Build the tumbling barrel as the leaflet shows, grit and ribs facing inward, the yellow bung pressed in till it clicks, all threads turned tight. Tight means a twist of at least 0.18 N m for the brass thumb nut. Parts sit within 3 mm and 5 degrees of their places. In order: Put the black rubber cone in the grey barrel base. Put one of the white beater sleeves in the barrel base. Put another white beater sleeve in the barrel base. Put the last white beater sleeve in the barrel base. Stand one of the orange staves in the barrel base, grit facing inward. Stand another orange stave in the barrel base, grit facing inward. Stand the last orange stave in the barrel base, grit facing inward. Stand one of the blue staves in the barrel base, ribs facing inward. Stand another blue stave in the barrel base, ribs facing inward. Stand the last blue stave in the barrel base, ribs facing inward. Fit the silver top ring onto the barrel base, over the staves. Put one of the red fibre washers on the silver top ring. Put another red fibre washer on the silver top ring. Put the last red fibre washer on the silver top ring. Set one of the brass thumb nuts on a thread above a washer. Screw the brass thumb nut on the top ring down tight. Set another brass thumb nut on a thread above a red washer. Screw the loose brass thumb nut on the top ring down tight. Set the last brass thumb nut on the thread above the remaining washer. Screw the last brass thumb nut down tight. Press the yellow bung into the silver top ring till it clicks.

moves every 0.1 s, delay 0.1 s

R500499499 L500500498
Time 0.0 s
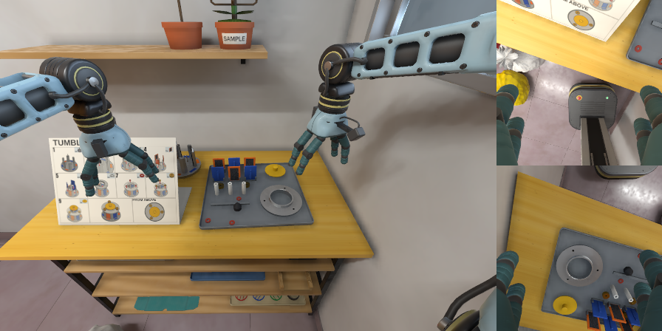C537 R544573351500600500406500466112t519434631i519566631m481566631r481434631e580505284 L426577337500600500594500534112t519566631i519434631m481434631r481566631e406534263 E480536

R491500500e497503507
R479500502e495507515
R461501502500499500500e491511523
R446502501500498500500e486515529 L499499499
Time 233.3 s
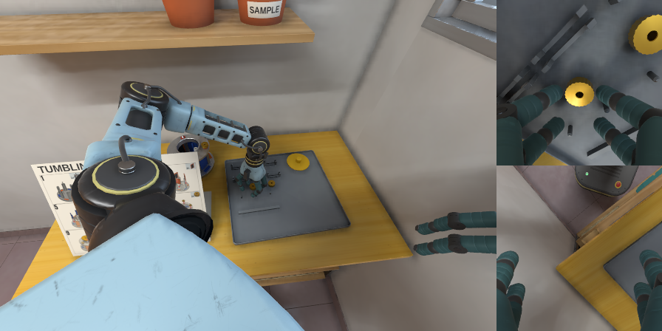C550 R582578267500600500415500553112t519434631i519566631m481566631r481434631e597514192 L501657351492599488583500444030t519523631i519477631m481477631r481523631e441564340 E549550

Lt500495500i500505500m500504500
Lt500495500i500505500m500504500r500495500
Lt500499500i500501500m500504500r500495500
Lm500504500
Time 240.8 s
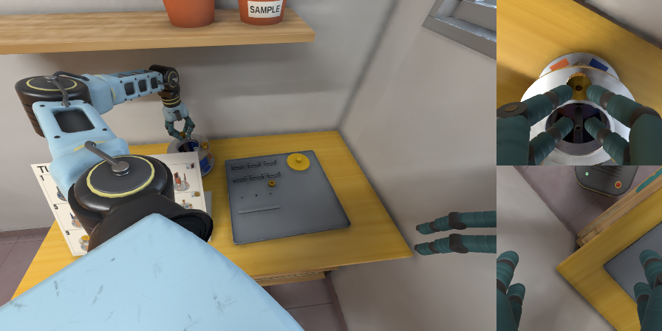C550 R582578267500600500415500553112t519434631i519566631m481566631r481434631e598514192 L435628395500600499585500552012t519514631i519486631m481486631r481514631e415553323 E549550

L499503498501500500500
L498507498501506500500
L495507498501527500500
L492506497500550500500
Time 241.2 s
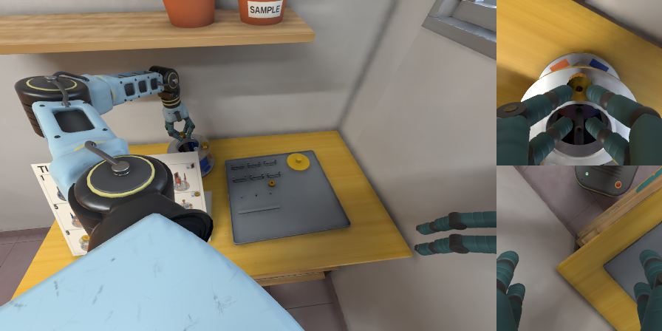C550 R582578267500600500415500553112t519434631i519566631m481566631r481434631e597514193 L434629395500600500589500547012t519514631i519486630m481486631r481514631e415553324 E549550

L488505498500568500500i500499501
L486505500499578500500
L486505502499582500500e499503500
L487505505499583500500e503504504
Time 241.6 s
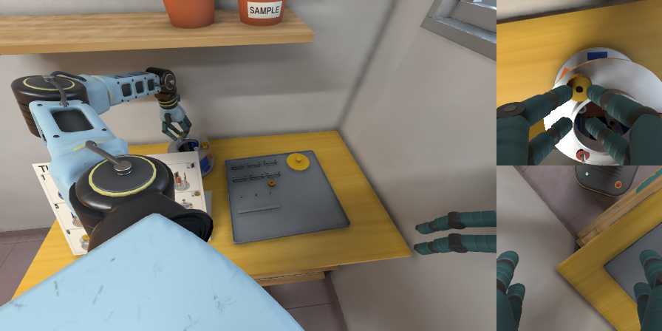C550 R582578268500600500415500553112t519434631i519566631m481566631r481434631e597514194 L431629395500600501597500475012t519514631i519486630m481486631r481515631e414552324 E549550

L489505508499583500500e505505506
L491504509499578500500t499501500i500498502e507504508
L494500507499557500500e505503506
L497497504499529500500
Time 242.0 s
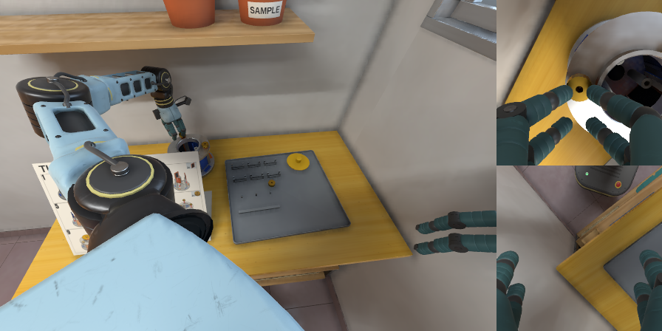C550 R582578267500600500415500553112t519434631i519566631m481566631r481434631e598514193 L428629397501600501549500413012t518515631i519486631m481486631r481515631e415553325 E549550

L501496498499490501500
L504496493500459501500
L507497490500438501500i500498501
L509498490500428500500t501499500i500499500
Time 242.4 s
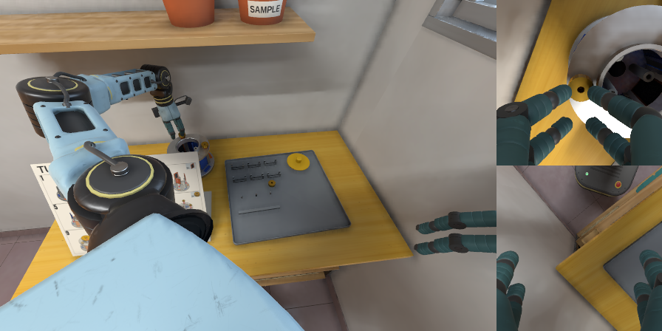C550 R582578267500600500415500553112t519434631i519566631m481566631r481434631e598514192 L429628396500600500568500427015t518515631i519485632m481486631r481515631e415553323 E549550

L511498492500424500500i500500499e497500498
L512499495500422500500i500501499
L513499497500422500500
L512499500500422500500
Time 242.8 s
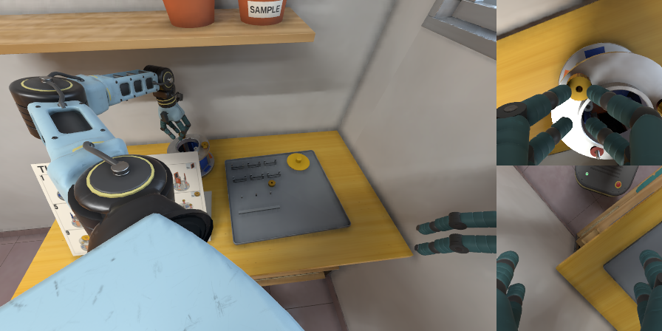C550 R582578267500600500415500553112t519434631i519566631m481566631r481434631e598514192 L432628394500600500600500498013t519514631i519485631m481486631r481515631e414552323 E549550

L512499502500422500500
L511499504500422500500
L509499507501421500500
L508499509501421500500
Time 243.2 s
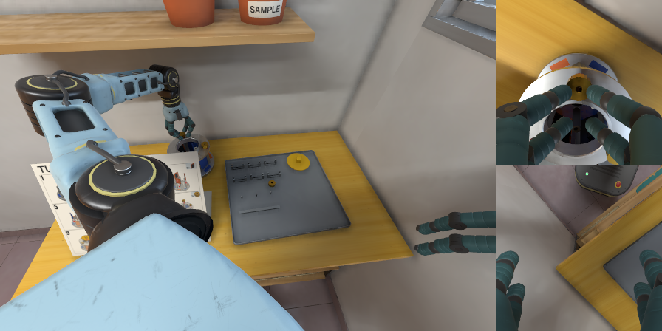C550 R582578267500600500415500553112t519434631i519566631m481566631r481434631e598514192 L435628396500600500570500572013t519514631i519485631m481486631r481515631e416552324 E549550

L505499510500422500500
L503499511500422500500
L501499511500422500500
L498499511500422501500
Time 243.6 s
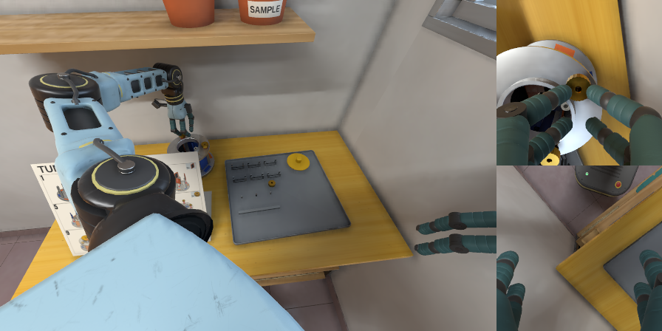C550 R582578267500600500415500553112t519434631i519566631m481566631r481434631e598514192 L437628399500600500495500600013t519514631i519485631m481486631r481515631e419553327 E549550

L496499510500422500500
L493499509500422500500
L491499507500422500500
L489499505500422501500
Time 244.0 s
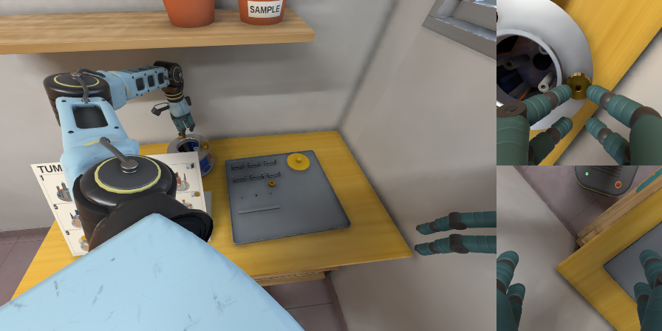C550 R582578267500600500415500553112t519434631i519566631m481566631r481434631e598514192 L435628403500600499424500565013t519514631i519485631m481486631r481515631e422554330 E549550

L488499503500422501500
L488499500500422501500
L488499498501422500500
L489500496501427500500
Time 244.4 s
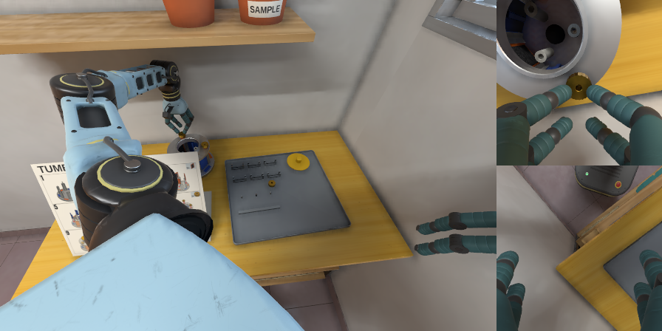C550 R582578267500600500415500553112t519434631i519566631m481566631r481434631e598514192 L431628404500600499401500488013t519514631i519485631m481486631r481515631e422554330 E549550

L491504496501447500500
L496507497500474500500
L502507499500513500500
L507505501500545500500
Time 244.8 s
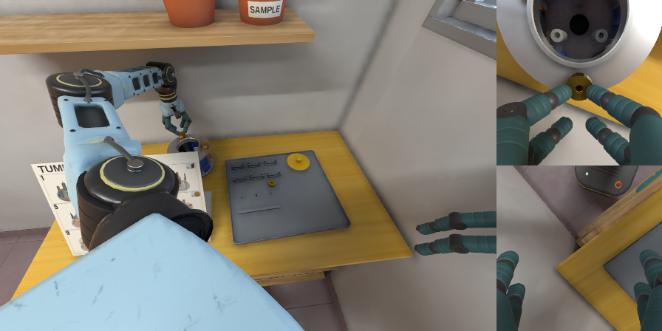C550 R582578267500600500415500553112t519434631i519566631m481566631r481434631e597514193 L429629404500600500413500450013t519514631i519485631m481486631r481515631e422554330 E549550

L511505501500568500500
L513505500500579500500
L513505497500583500500t500501501
L513505495500584500500i500501500
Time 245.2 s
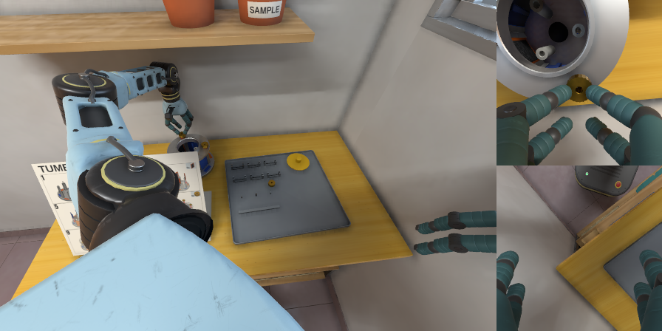C550 R582578267500600500415500553112t519434631i519566631m481566631r481434631e597514193 L433629404500600499402500521013t519514631i519485631m481486631r481515631e423555331 E549550

L511505492501584500500e495499496
Re501502500 L510505490501584500500t500502501e492500494
L507505488500585499500e491499492
L505505486500585499500t499502501e490498491
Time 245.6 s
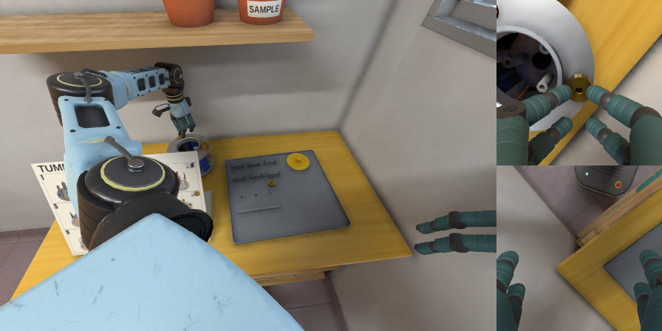C550 R582578267500600500415500553112t519434631i519566631m481566631r481434631e597514193 L436629402499600500452499588013t519514631i519485631m481486631r481515631e421554330 E549550

L501505486500585499500e489497491
L498505486500585499500e488497491
L495505486499585499500e489497490
L493505487499585500500e490498492
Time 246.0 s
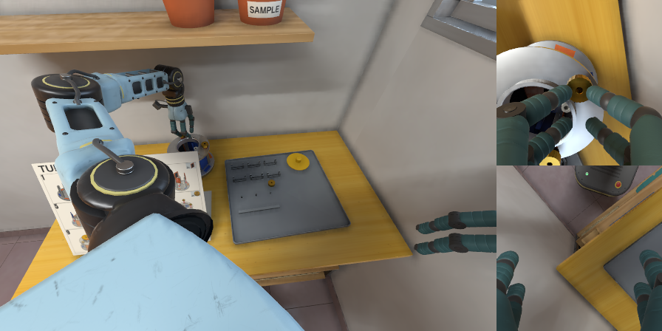C550 R582578267500600500415500553112t519434631i519566631m481566631r481434631e597514193 L436629398499600501537499593013t518514631i519485631m481486631r481515631e417553327 E549550

L490505489499584500500e491499492
L489505491499584500500t500502501i500501501e493500493
L487505494499584499500
L486505497499585499500
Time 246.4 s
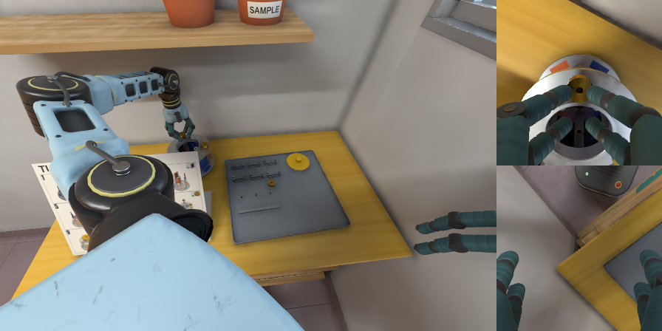C550 R582578267500600500415500553112t519434631i519566631m481566631r481434631e598514193 L433629395499600501595500532013t518515631i519486631m481486631r481515631e415553324 E549550

L486505500499585500500
L487505503499585500500
L488505505499585500500
L490504507499579501500t501501501
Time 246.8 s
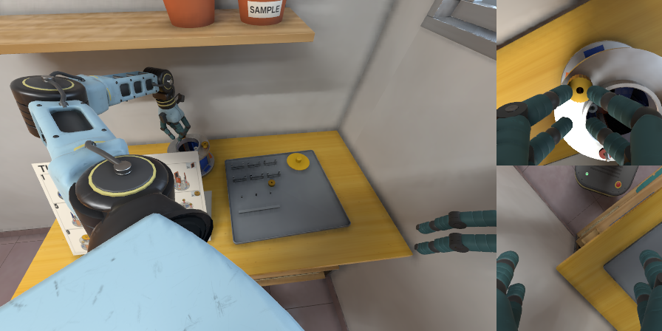C550 R582578267500600500415500553112t519434631i519566631m481566631r481434631e598514193 L429629396501600501585500448013t518515631i519486631m481486631r481515631e414552324 E549550

L493500506499558501500
L496496503499535501500
Lt500501501
hold
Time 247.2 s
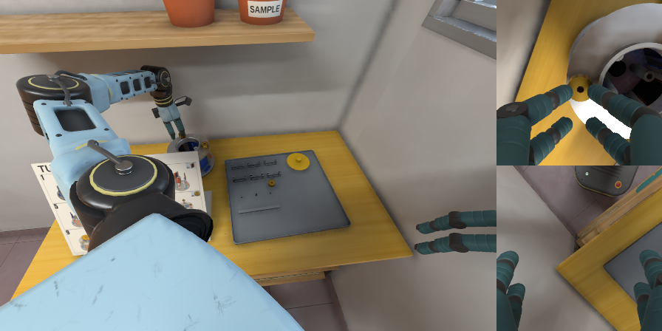C550 R582578267500600500415500553112t519434631i519566631m481566631r481434631e598514193 L428629397501600500551500414013t519516632i519486632m481486631r481515631e415552324 E549550

Li500499500
hold
Lt499499500
hold
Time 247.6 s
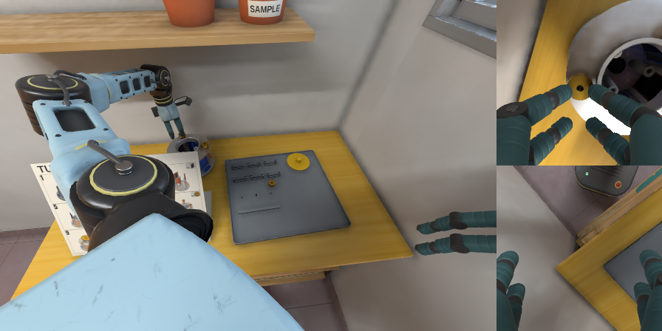C550 R582578267500600500415500553112t519434631i519566631m481566631r481434631e598514192 L428628397500600500549500413014t519516632i519485632m481486631r481515631e415552324 E549550

L501499498500495500500t500499499
L504499496500473500500e498502499
L506498493500450500500e496502498
L509498491500431500500e496501496
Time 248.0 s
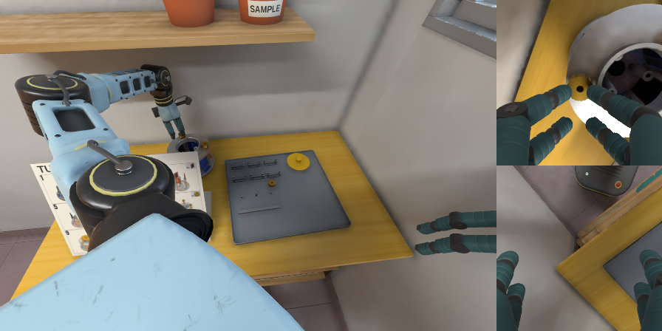C550 R582578267500600500415500553112t519434631i519566631m481566631r481434631e598514192 L429628396500600500565500424013t519515631i519485632m481486631r481515631e415552323 E549550

L510499492500422500500e497500497
L512499494500419500500
L513499497500418500500
L514499500500417500500
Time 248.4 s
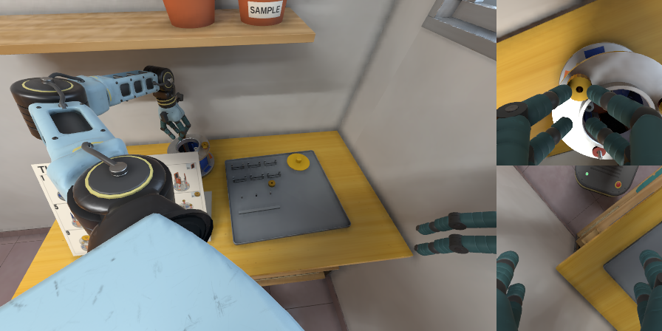C550 R582578267500600500415500553112t519434631i519566631m481566631r481434631e598514192 L432629395500600500600500496013t519515631i519485632m481486631r481515631e414553323 E549550

L513499502500417500500
L512499505500417500500
L510499507500417500500
L508499509500417500500
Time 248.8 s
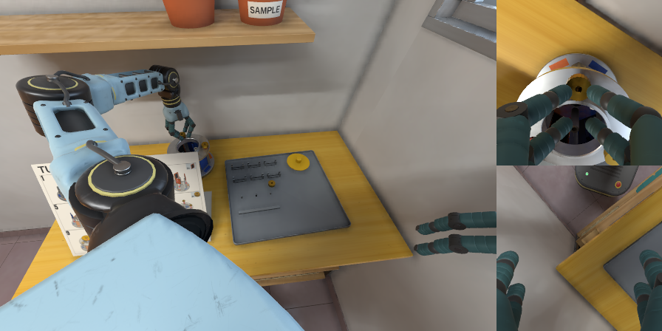C550 R582578267500600500415500553112t519434631i519566631m481566631r481434631e598514192 L436629396500600500567500574013t519515631i519485632m481486631r481515631e416552325 E549550

L505499511500417500500
L502499512500417500500
L499499512500417500500
L497499511500417501500
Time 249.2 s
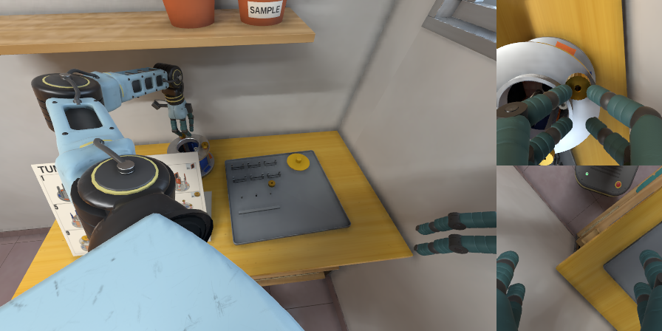C550 R582578267500600500415500553112t519434631i519566631m481566631r481434631e598514192 L437629400500600500487500599013t519515631i519485632m481486631r481515631e419553328 E549550

L494499510500417501500
L492499508500417501500
L489499507501416500500
L488500504501417500500
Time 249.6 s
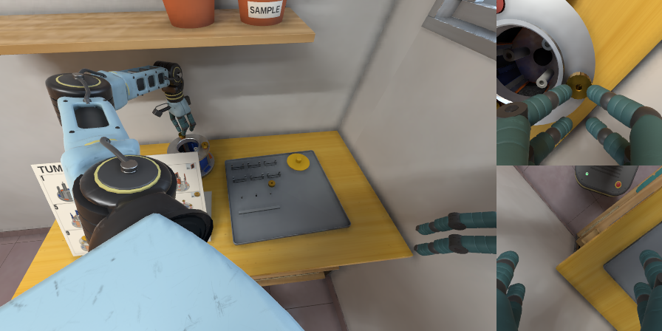C550 R582578267500600500415500553112t519434631i519566631m481566631r481434631e598514192 L435629403500600500416500554013t519515631i519485632m481486631r481515631e422554330 E549550

L487499501501417500500
L487499498500417500500
L487500496500422500500
L491504496500443500500
